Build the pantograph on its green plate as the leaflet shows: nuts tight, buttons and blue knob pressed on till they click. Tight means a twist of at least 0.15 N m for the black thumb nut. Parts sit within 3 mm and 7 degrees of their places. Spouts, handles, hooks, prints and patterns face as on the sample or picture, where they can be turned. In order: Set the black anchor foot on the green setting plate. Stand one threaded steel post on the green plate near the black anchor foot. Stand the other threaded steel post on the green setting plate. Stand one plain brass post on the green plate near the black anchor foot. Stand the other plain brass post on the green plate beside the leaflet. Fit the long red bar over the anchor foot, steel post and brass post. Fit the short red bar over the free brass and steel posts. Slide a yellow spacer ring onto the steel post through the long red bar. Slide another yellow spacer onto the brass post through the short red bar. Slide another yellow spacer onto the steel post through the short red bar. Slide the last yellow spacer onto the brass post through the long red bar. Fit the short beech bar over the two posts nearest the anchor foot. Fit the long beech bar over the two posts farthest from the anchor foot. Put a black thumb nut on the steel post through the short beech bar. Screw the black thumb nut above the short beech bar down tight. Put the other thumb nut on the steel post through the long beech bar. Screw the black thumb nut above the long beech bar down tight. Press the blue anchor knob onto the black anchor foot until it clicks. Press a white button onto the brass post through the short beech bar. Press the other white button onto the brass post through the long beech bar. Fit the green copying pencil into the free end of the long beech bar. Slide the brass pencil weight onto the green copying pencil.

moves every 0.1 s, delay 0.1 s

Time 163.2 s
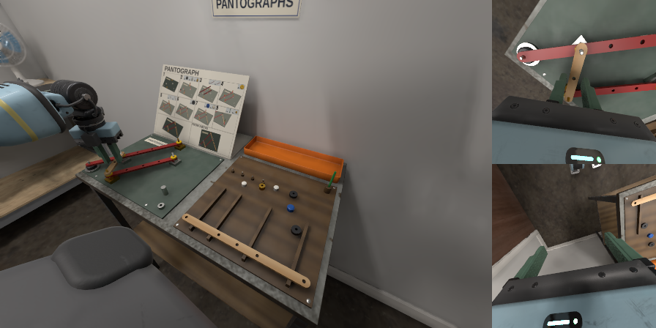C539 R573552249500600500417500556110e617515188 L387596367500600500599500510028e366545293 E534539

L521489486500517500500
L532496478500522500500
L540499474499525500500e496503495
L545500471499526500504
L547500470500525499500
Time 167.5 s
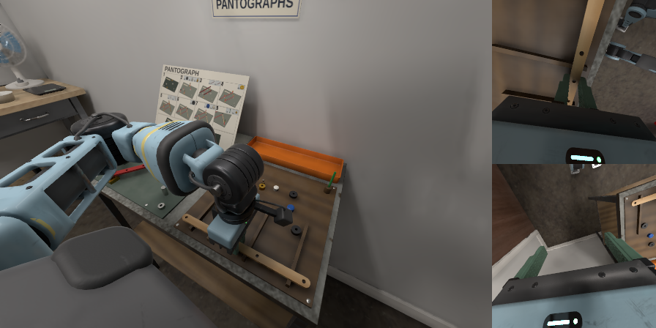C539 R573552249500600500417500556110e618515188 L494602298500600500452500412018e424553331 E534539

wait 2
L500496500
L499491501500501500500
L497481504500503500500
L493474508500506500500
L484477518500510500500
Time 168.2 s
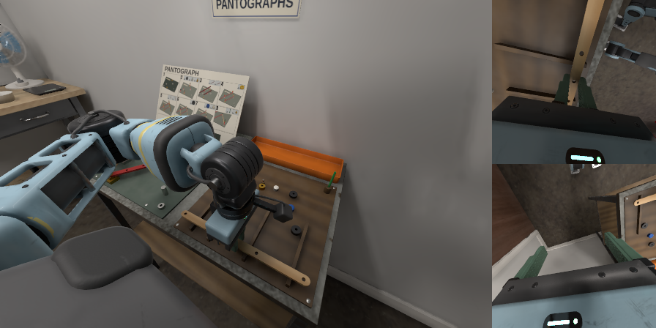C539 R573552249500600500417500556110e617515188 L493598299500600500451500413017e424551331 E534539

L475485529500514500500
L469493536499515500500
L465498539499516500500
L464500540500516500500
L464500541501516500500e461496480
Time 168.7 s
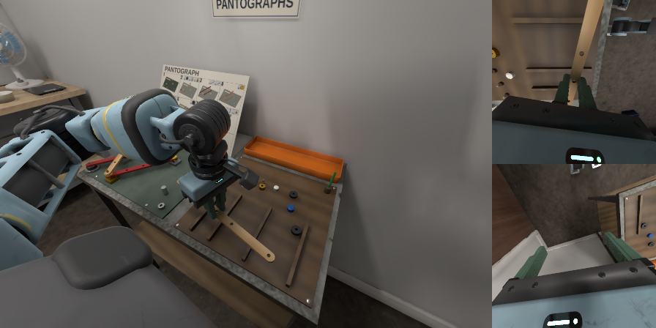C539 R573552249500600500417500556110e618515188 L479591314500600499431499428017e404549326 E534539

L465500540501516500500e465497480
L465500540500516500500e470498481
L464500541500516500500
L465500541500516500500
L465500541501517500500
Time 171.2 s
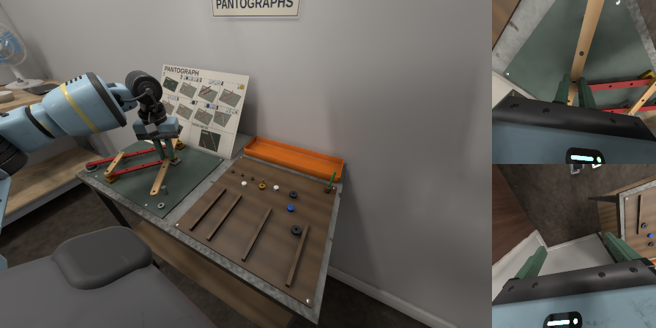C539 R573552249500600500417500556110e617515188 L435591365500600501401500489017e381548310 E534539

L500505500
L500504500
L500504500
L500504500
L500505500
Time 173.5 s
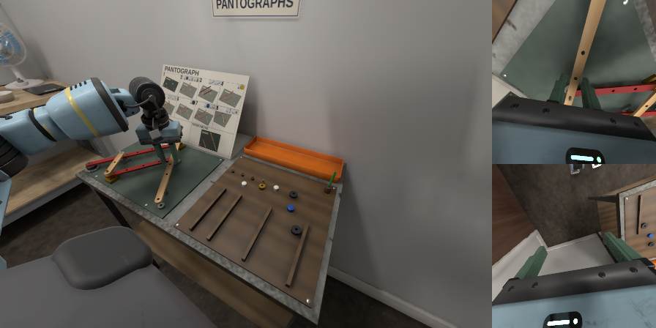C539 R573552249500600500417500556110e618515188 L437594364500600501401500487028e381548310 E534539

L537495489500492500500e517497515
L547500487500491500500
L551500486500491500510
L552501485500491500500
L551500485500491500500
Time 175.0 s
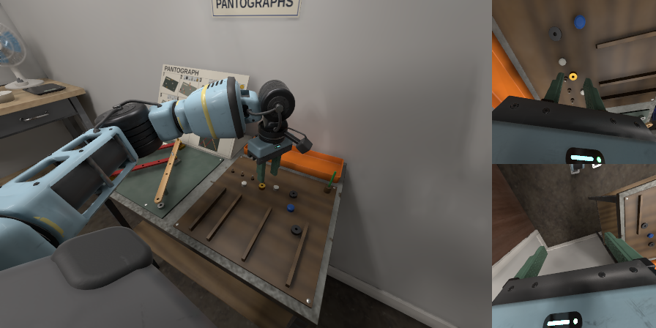C539 R573552249500600500417500556110e617515188 L517591342500600500420500440038e438549333 E534539

L540514488500492500500
L530517492500493500500
L516512496500495499500
L506505498
L501501500
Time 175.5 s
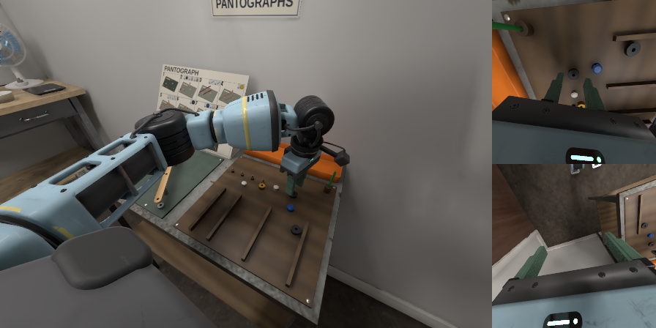C539 R573552249500600500417500556110e617515188 L533598337500600500428500431038e456552330 E534539

L500500500500500500500
L500500500
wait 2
L500502500
L500506500
L500511500
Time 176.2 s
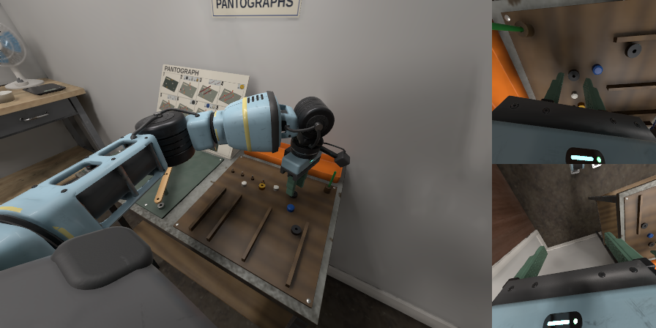C539 R573552249500600500417500556110e617515188 L533599337500600500428500431038e456552330 E534539

L500515500
L500513500
L500509501
hold
hold
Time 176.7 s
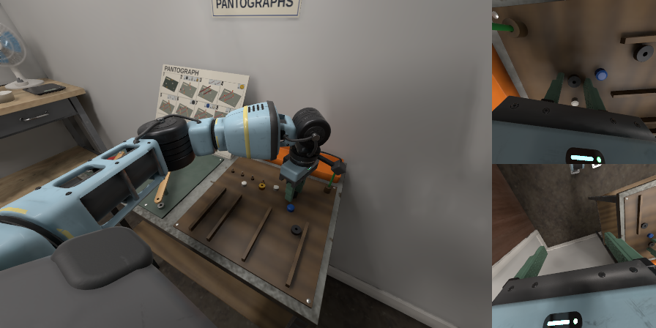C539 R573552249500600500417500556110e617515188 L533605337500600500428500431038e456555330 E534539

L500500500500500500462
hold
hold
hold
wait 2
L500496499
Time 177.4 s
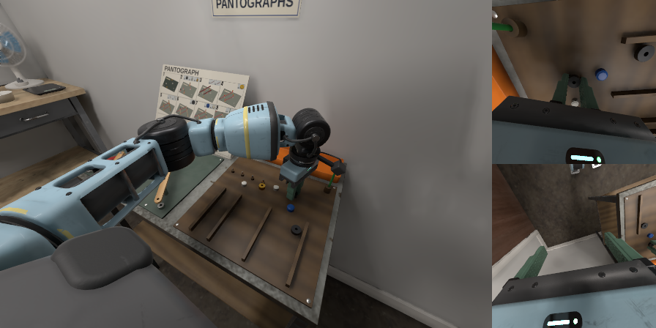C539 R573552249500600500417500556110e617515188 L533605337500600500428500431022e456555330 E534539

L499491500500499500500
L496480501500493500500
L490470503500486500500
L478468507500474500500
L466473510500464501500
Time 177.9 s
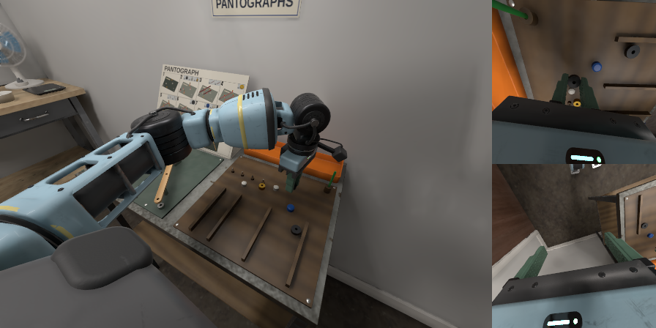C539 R573552249500600500417500556110e617515188 L530595338500600500440500420023e454552331 E534539

L457484513500459501500e461490505
L453493514500458501500
L451498515500458500500
L450500515500458500500
L450501515500457501500
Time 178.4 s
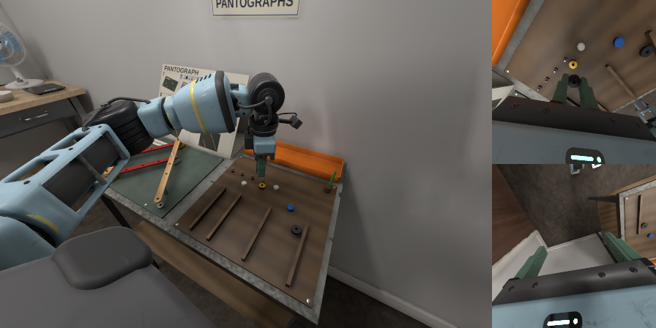C539 R573551249500600500417500556110e617515188 L505588345500600500513500401022e433548332 E534539

L451500515499458501500
L451500515500458500500
L450500515500458500500
L450500515500458501500
L451500515500458501500
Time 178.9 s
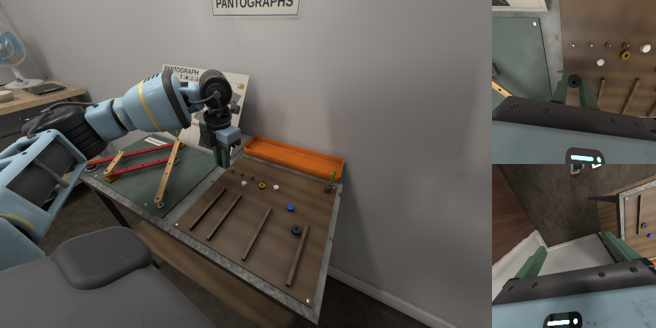C539 R573551249500600500417500556110e617515188 L478588354500600500580500440022e409549328 E534539

L451500515500458500500e465496483
L451500515500458500500e467495482
L451500515500458501500
L451500515500458501500
L450500516500458500500
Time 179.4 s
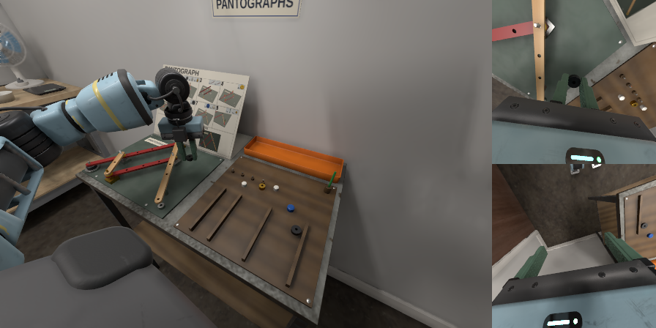C539 R573552249500600500417500556110e618515188 L451589362500600500599500516022e391548319 E534539

L451500516500458500500
L451500515500458501500
L451500515500458501500
L451500515500458500500
L451500516500458500500
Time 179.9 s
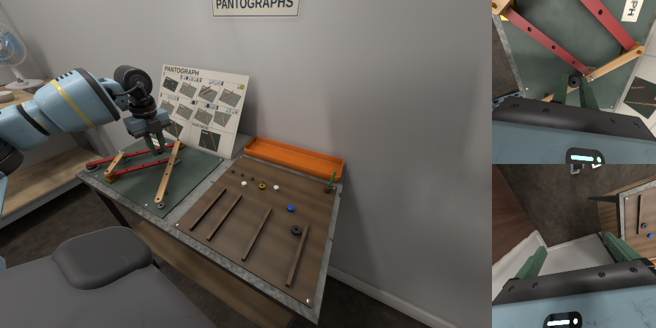C539 R573552249500600500417500556110e617515188 L424589370500600500557500582022e380547310 E534539

L451500516500459501500
L452500515500458501500
L455500514500458501500
L459500513500460501500
L470500510500469501500
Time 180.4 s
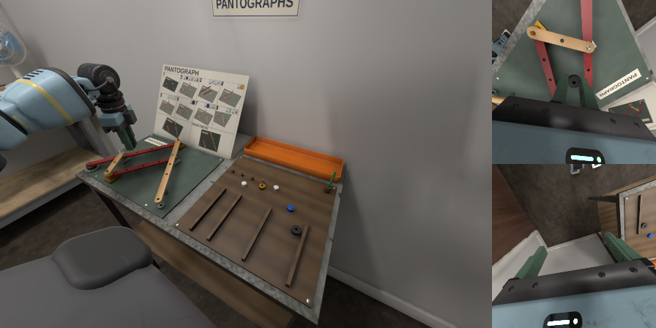C539 R573552249500600500417500556110e618515188 L398589378500600499482501598022e376547306 E534539

L480500506501478500500
L488500504501489500500
L492500502
L496500501
L498500501
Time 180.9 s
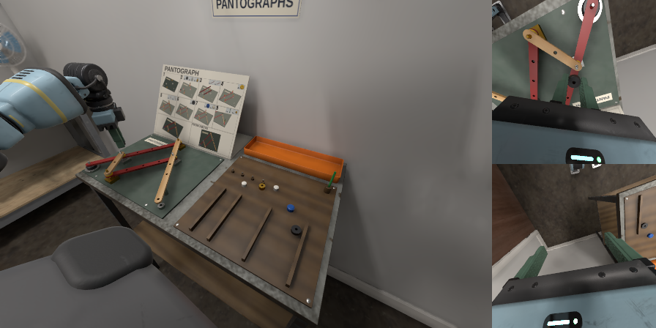C539 R573552249500600500417500556110e617515188 L389589381500600500455500590022e376547306 E534539

hold
hold
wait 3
L498501499
L496502498
L493505497
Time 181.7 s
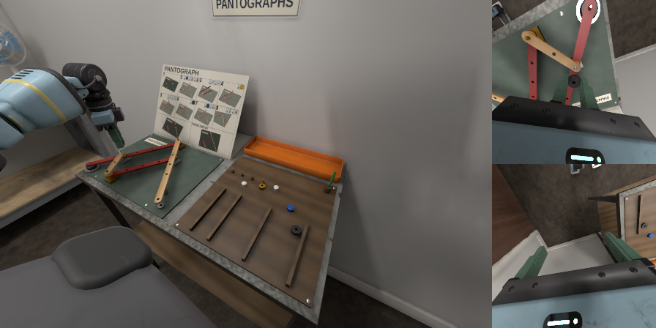C539 R573552249500600500417500556110e617515188 L388589381500600500456500590022e376547306 E534539

L492507496
L494507497
L498505499
L500504500
L500504500
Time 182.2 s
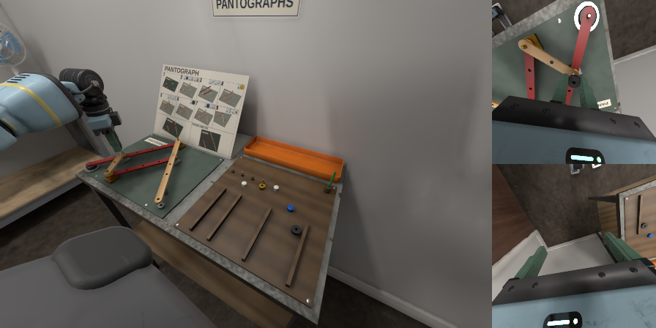C539 R573552249500600500417500556110e617515188 L386592380500600500456500590022e374547304 E534539

L500505500
L500506500
L500506500
L500504500
hold
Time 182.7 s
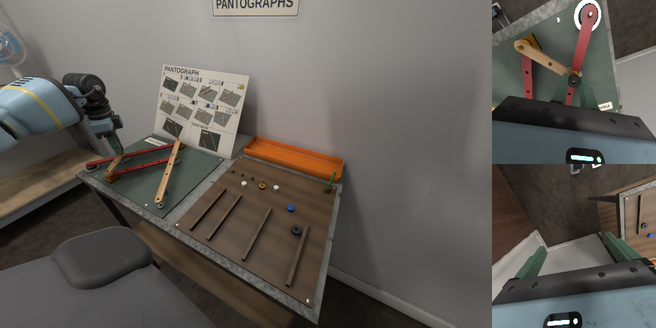C539 R573552249500600500417500556110e617515188 L386595380500600500456500590022e374547303 E534539

hold
L500502500499506500500
L500502499500515500500
L500502500500531500500
L500502500500546500500
L500502500500553500500
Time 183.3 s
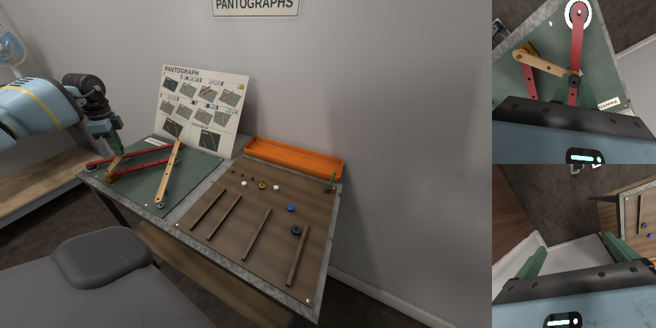C539 R573552249500600500417500556110e617515188 L386595380500600501478499598021e374547303 E534539

L500501500500554500500
L500501500500555500500
L500501500500556500500
L500501500500555500500
L500501500500554500500
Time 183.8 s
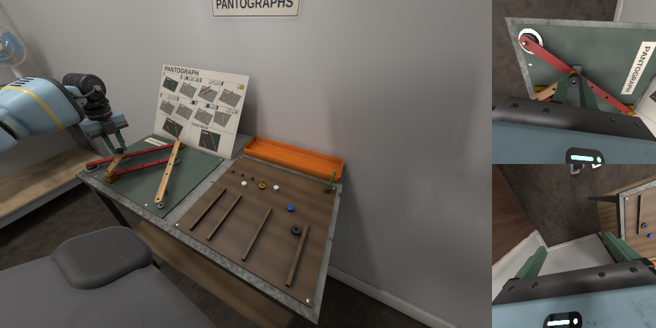C539 R573552249500600500417500556110e617515188 L386595380500600500572500570021e374547303 E534539

L500501500500555500500
L500501500500555500500
L500501500500555500500
L500501500500554500500
L500501500500555500500
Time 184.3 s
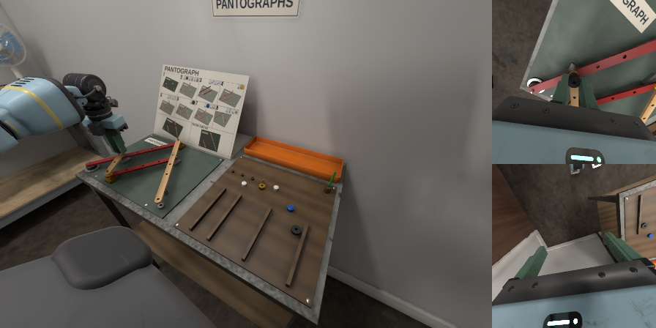C539 R573552249500600500417500556110e617515188 L386595380500600500597500475021e374547304 E534539

L500501500500555500500
L500501500500555499500
L500501500500555499500
L500501500501555500500
L500501500501555500500
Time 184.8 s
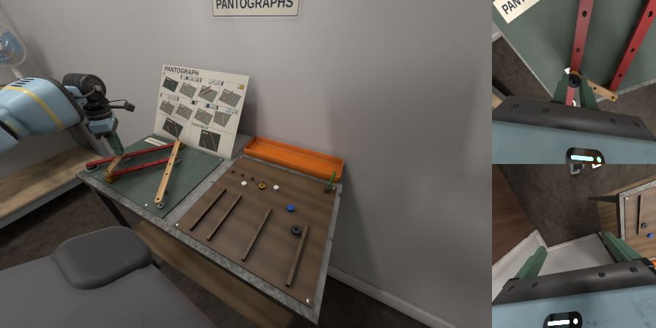C539 R573552249500600500417500556110e617515188 L386595380500600500529500404021e374547304 E534539

L500501500500555500500
L500501500500555500500
L500501500500555499500
L500501500500555499500
L500501500500554500500
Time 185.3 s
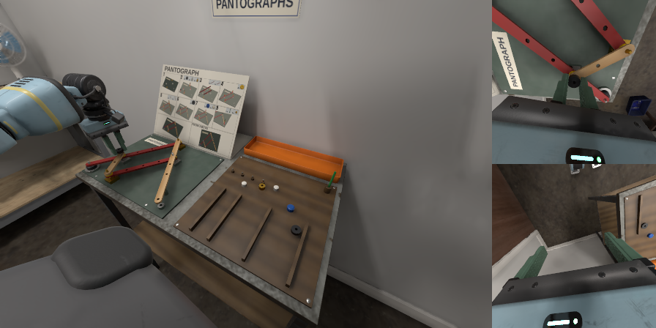C539 R573552249500600500417500556110e617515188 L386595380500600501432500427021e373547303 E534539

L500501500500550500500
L500501500500537500500
L500501500500522500511
L500501500500511500500
hold
